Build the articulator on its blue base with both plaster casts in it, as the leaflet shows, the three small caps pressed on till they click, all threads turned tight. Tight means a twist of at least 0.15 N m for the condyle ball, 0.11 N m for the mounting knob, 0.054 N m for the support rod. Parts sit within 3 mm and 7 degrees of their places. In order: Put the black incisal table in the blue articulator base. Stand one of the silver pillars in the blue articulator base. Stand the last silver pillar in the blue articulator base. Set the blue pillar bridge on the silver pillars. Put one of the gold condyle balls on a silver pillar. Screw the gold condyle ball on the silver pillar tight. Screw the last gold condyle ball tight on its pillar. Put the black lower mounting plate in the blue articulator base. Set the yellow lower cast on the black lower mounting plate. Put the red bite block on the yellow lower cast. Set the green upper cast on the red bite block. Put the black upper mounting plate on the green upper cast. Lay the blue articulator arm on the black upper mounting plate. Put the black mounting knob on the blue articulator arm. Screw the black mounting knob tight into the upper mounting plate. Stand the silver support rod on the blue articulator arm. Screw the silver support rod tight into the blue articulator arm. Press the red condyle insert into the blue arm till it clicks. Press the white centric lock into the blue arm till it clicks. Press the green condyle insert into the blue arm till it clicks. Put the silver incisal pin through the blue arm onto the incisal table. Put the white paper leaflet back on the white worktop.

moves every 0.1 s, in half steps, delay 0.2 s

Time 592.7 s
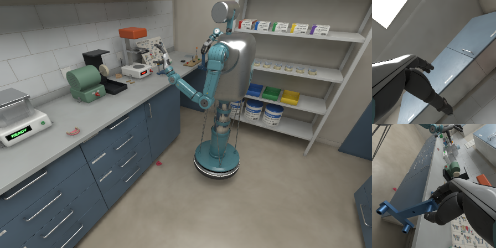C536 R546619727474596512429489430024t515526624i524565625m506566626e626603704 L446585584414478546475597501096t515512623i521394624m504394625e536648527

hold
R501506497500502500500
R503512493500506500500
R508524486500512500500
R510538482500516500500
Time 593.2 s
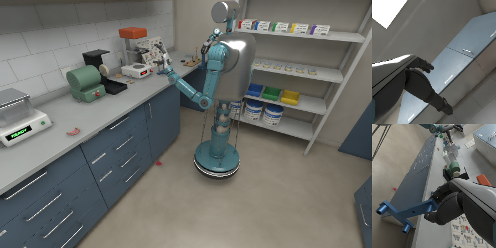C536 R547620726475596512428490431024t515526624i524565625m506566626e627605703 L446585583414478546475597501096t515512623i521394624m504394625e536648527

R513554475501522502500
R516566469499528503500
R516572466498530501500
R517574463500530500500
R517574463500530500500
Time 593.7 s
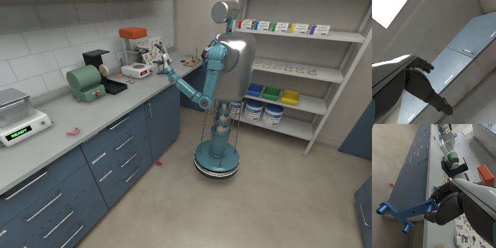C536 R550634720476596517416488447024t515526624i524565625m506566626e634619689 L446585583414478546475597501096t515512623i521394624m504394625e536648527

R517574463499532503500
R518574465499532503500
R518574465500532500500
R515574464500530500500
R515574464501530502500
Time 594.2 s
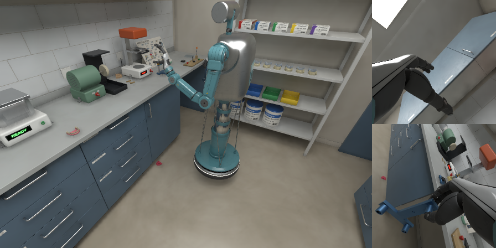C536 R555654711481596523404488474024t515526624i524565625m506566626e641630665 L446585583414477546475597501096t515512623i521394624m504394625e536648527

R516572466501530502500
R516568466498530501500e498510414
R512558471498524501500t503528490i497485495m499485493e507498439
R509546477500518500500e510492460
R508530486500512500500e509492477
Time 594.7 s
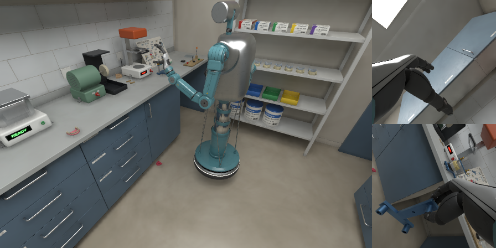C536 R560674702488596526401487502024t515526624i524565625m506566626e642634642 L446585583414478546475597501096t515512623i521394624m504394625e536648527

R505518492500508500500e507494489
R502508496500504500500t504530490i499484495m500484493e505496497
Rt504530489e503498498
Rt503530489
hold
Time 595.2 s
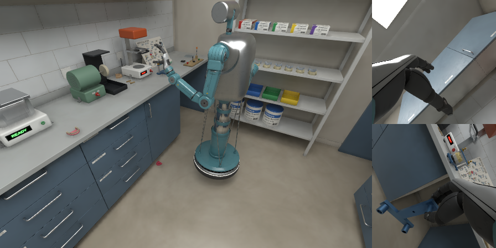C536 R562680699490596528401487511024t515526624i524565625m507566625e643632638 L446585583414477546475597501096t515512623i521394624m504394625e536648527

Rt503529490i497485495
hold
Rt503528490m498485493
R497498499
hold
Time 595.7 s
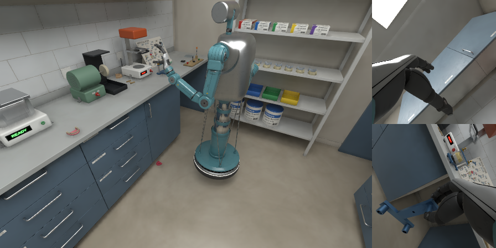C536 R561680699490596528401487510024t515526624i524565625m507566625e643632638 L446585583414477546475597501096t515512623i521394624m504394625e536648527

R500500500
hold
hold
L497498499
L487494494496494500500
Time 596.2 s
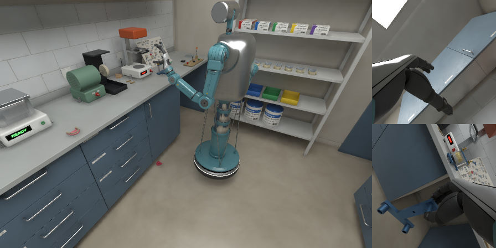C536 R561680699490596528401487510024t516526624i524565625m506565625e643632638 L446585583414477546475597501096t515512623i521394624m504394625e536648527

L467484485491484501500
L443470474487474501500
L420460456481462500500
L405448432479452497500
L395434401483440492500
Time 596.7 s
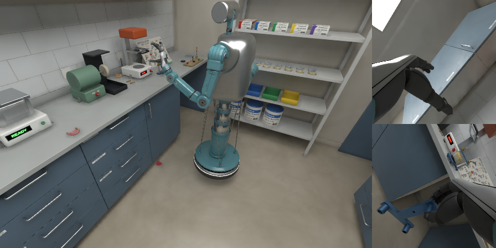C536 R561680699490596528401487510024t516526624i524565625m506565625e643632638 L436581579408480534475596490096t515512623i521394624m504394625e528647529

L393426369489430486500
L404426336496424479500e417458548
L423432307505420473500e415448542
L450446286517418468500e417440545
L479468286529424463500
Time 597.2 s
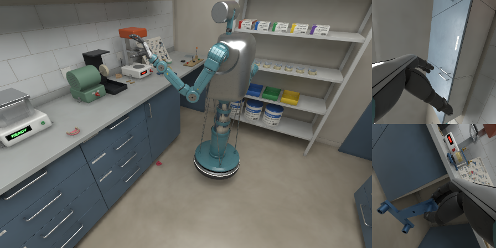C536 R561681699490596528401487510024t516526624i524565625m506565625e643632638 L410563542403494477501596471096t515512623i521394624m504394625e506637539

R500498500 L507494297538430459500
L529518321544438458500
L542538353548448460500
Rt502529490 L547548387547460466500
L545548422543470471500e467440523
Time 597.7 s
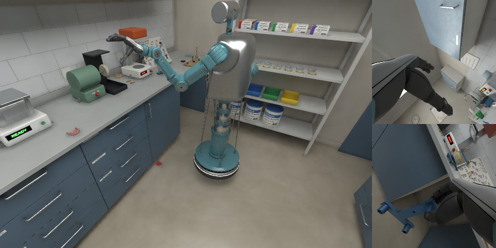C536 R561680699490596528401487510024t516526624i524565625m506565625e643633638 L411562487440540430541590515096t515512623i521394624m504394625e487618549

L538544448537476477500e475448520
L528534470527484483500e482464513
L516518485515492490500e492480505
Le497492502
hold
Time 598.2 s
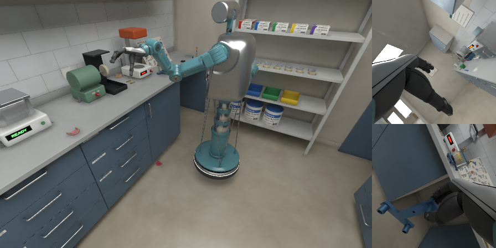C536 R561680699490596528401487510024t515526624i524565625m506565625e643633638 L423574471467572439551568552096t515512623i521394624m504394625e482607552

hold
hold
L500500500
L508500490501496497500
L524496471504490491500e488478496
L545494448509484485500e477456491
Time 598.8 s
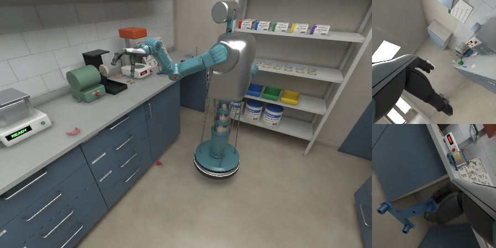C536 R561680699490596528401487510024t515526624i524565625m506565625e643633638 L423574471468573439551567554096t515512623i521394624m504394625e481607552

L569496430517476478500e469438481
L592504421526472470500e465422475
L607514423534474464500e466406469
L617526438545478462500e472398463
L620536457553482464500e479396456
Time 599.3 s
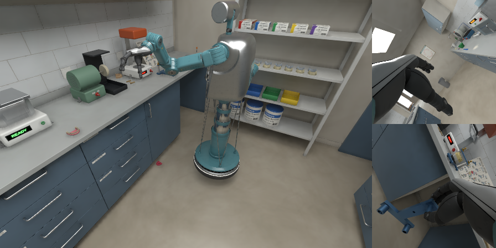C536 R561680699490596528401487510024t515526624i524565625m506565625e643633639 L442575455495586449550546573096t515512623i521394624m504394625e474589546

L612542479558490468500e488402455
L595544497557496474500e497408454
L577538510552500481500e503422460
L557528516544504487500e505442466
L536518515530504491500e507462477
